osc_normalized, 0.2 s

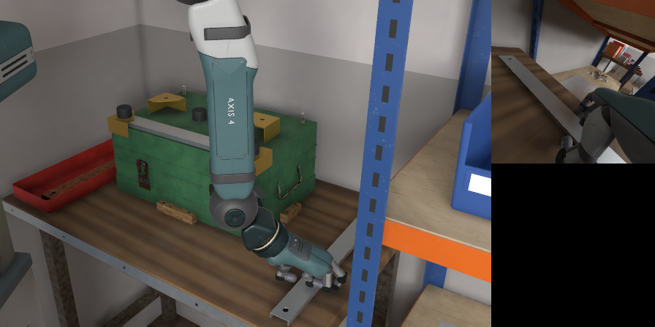R 181 -503 -1, 30 -6 -95, -21 -98 0, 30, tips 16 16 107, 16 78 107, 6 44 74. Base. Camera -583 -465 634, 88 9 -46, 9 -100 -1

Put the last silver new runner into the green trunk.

[0.031, -0.018, 0.080, -0.007, -0.028, -0.028, 0.37, 0.000, 0.000, 0.000, 0.000, 0.000, 0.000, 0.000, 0.000, 0.000, 0.000, 0.000, 0.000]
